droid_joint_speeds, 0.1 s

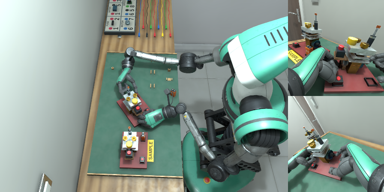R joints 53 16 -9 63 82 -91 -4, 580 -105 63, -48 69 -54, 82 57 0, 31, tips 15 15 125, 14 78 125, 6 44 74, -10 40 66, -22 39 60. L joints 24 12 -47 117 -37 -79 110, 534 12 36, 68 -39 -62, -62 -76 -20, 0, tips 21 -44 80, 17 -51 125, 6 -44 75, -10 -40 66, -22 -38 60. Torso joints 218. Base. Camera 485 662 1157, 2 -57 -82, -100 -3 0

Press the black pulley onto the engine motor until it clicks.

[-0.05, -0.01, 0.00, 0.07, -0.01, 0.02, 0.03, 0.68, 0.000, 0.000, 0.000, 0.000, 0.000, 0.000, 0.000, 0.000, 0.000, 0.000, 0.000, 0.000, 0.000, 0.000, 0.000, 0.01, -0.02, 0.00, -0.05, -0.01, 0.03, 0.02, 1.00, 0.000, 0.000, 0.000, 0.009, 0.008, -0.008, 0.000, 0.000, 0.000, 0.000, 0.000, 0.000, 0.000, 0.000, 0.000, 0.000, 0.000, 0.000, 0.00]
